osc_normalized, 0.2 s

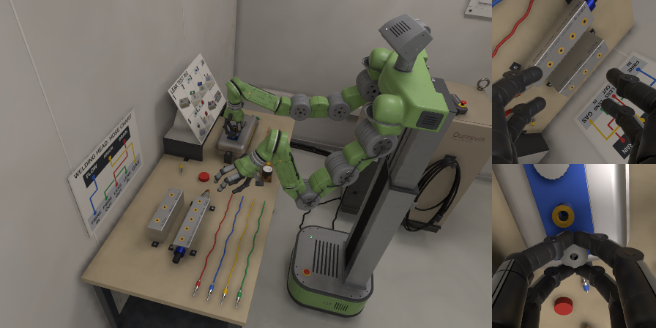R 659 -82 129, 0 0 -100, -98 18 0, 0, tips 19 -6 147, 18 6 147, -18 7 147, -18 -6 146. L 561 395 251, 60 24 -76, 51 62 60, 64, tips 18 40 147, 18 -40 147, -18 -39 146, -18 39 146. Base. Camera 345 1250 1136, 13 -74 -66, -97 -23 7

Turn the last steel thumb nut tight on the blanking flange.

[0.000, 0.000, 0.000, -0.003, 0.002, -0.711, 1.00, 0.000, 0.000, 0.000, 0.000, 0.000, 0.000, 0.000, 0.000, 0.000, 0.000, 0.000, 0.000, 0.000, 0.000, 0.000, 0.000, 0.000, 0.000, -0.02, 0.000, 0.000, 0.000, 0.000, 0.000, 0.000, 0.000, 0.000, 0.000, 0.000, 0.000, 0.000, 0.000, 0.000, 0.000]
